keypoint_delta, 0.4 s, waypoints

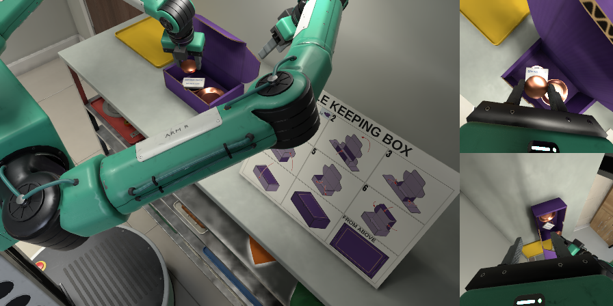R 112 586 811, -47 84 25, -72 -20 -67, 60. L -120 691 890, 4 96 29, 98 1 -18, 49. Base. Camera 802, 0 78 62, 100 0 0

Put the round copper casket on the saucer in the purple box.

R500500501500500498500500498 L559550465488503492498504481 B500500500
